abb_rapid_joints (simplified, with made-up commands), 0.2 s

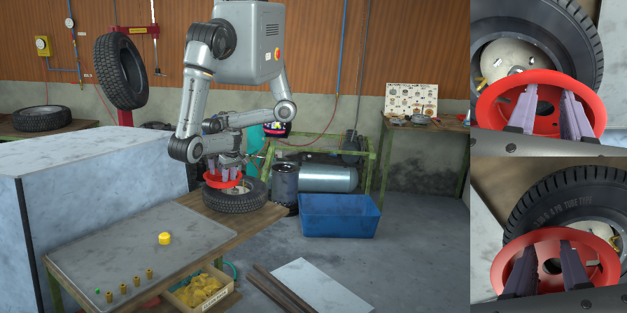R joints -25 1 -13 107 -55 -88 -81, 194 -90 179, -13 8 -99, -52 -85 0, 30. L joints 7 21 -97 106 23 -80 42, 102 -32 179, 14 -9 -99, 53 85 0, 30. Torso joints 730. Base. Camera -532 1297 837, 39 -85 -35, -91 -41 -1
T_ROB_R: MoveAbsJ [-25.3,0.6,-12.9,107.4,-55.4,-88.2,-80.8], v10, fine, tool0;
T_ROB_R: g_MoveTo 30.1;
T_ROB_L: MoveAbsJ [7.4,20.8,-97.3,106.0,23.2,-79.8,42.2], v10, fine, tool0;
T_ROB_L: g_MoveTo 30.2;
Set_torso [730.2];
Set_base [0.0,0.0,0.0];

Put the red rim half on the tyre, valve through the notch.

T_ROB_R: MoveAbsJ [-26.7,2.3,-12.9,109.0,-59.3,-88.4,-84.9], v100, fine, tool0;
T_ROB_R: g_MoveTo 30.5;
T_ROB_L: MoveAbsJ [9.1,15.0,-104.9,102.5,30.8,-83.2,50.5], v200, fine, tool0;
T_ROB_L: g_MoveTo 30.4;
